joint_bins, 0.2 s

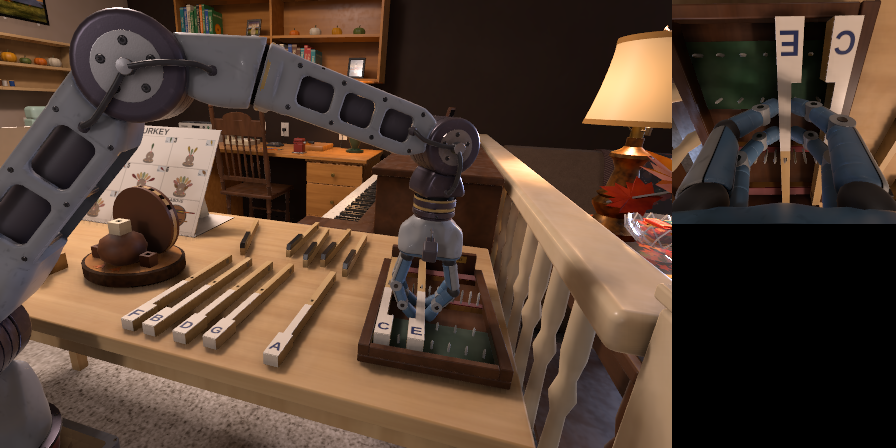R joints 62 33 75 0 73 -155, 612 -556 45, 0 0 -100, -7 100 0, 8, tips 18 -11 147, 18 13 147, -18 13 146, -18 -11 146. Torso joints 116. Camera 77 -564 344, 91 26 -31, 29 -96 3

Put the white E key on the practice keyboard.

128 128 128 128 128 128 0 128 126 129 128 131 130 128 131 130 128 124 130 128
